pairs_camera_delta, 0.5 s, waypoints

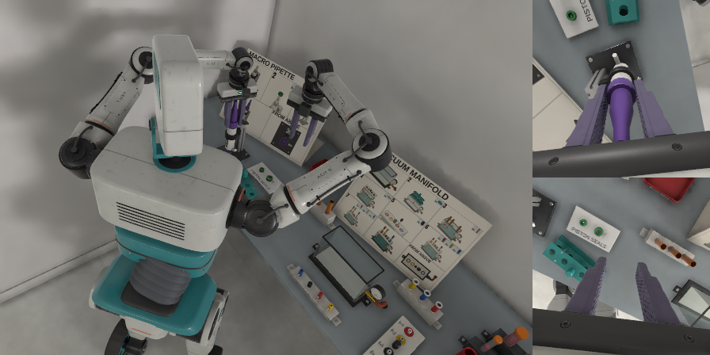R 107 -128 1343, -17 66 74, 85 48 -23, 42. L -120 -198 1487, -16 66 73, -88 24 -40, 37. Base. Camera 1154, 16 -66 -74

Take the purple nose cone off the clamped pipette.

R: position x=-1 y=+0 z=-1 | L: position x=+1 y=-4 z=-1 rotation rx=+9.4 ry=-36.2 rz=-40.4 grip=-36 | base forward=+0 left=+0 turn_left=+0.0
